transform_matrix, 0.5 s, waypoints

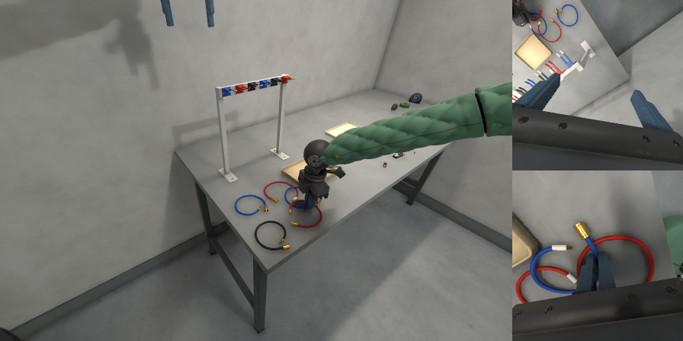R 727 -15 15, 1 0 -100, -82 -57 0, 6. L 798 379 540, 0 0 -100, 0 100 0, 110. Camera 148 25 575, 78 20 -60, 25 -97 0
right matrix: 0.567 -0.824 0.005 0.727 -0.824 -0.567 -0.001 -0.015 0.004 -0.004 -1.000 0.015; gripper: 0.006
left matrix: -1.000 0.000 -0.002 0.798 0.000 1.000 -0.001 0.379 0.002 -0.001 -1.000 0.540; gripper: 0.110

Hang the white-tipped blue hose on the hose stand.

right matrix: 0.567 -0.824 0.005 0.720 -0.824 -0.567 -0.002 -0.016 0.004 -0.003 -1.000 0.032; gripper: 0.000
left matrix: -1.000 0.000 -0.001 0.798 0.000 1.000 0.000 0.379 0.001 0.000 -1.000 0.540
